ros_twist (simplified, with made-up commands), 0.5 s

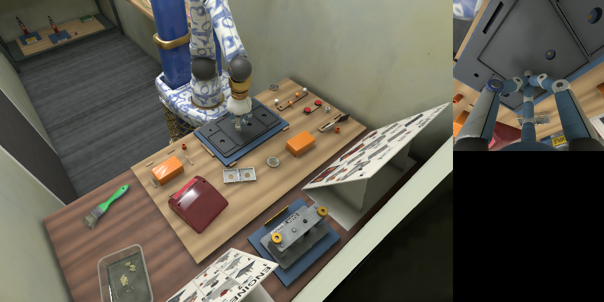R 345 -52 836, -1 0 -100, 97 25 -1, 2, tips 0 -9 145, 8 4 145, -7 4 145. Base. Camera 878 -520 1574, -49 37 -79, 63 78 -2

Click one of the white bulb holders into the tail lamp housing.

twist: {linear: {x: 0.002, y: -0.002, z: -0.029}, angular: {x: 0.00, y: -0.02, z: 0.00}}
gripper: {position: 0.006}
thumb: {thumb_x: 0.000, thumb_y: -0.004, thumb_z: 0.003}
index: {index_x: 0.005, index_y: 0.003, index_z: 0.005}
middle: {middle_x: -0.007, middle_y: 0.004, middle_z: 0.003}
cmd_vel: {linear: {x: 0.000, y: 0.000}, angular: {z: 0.000}}
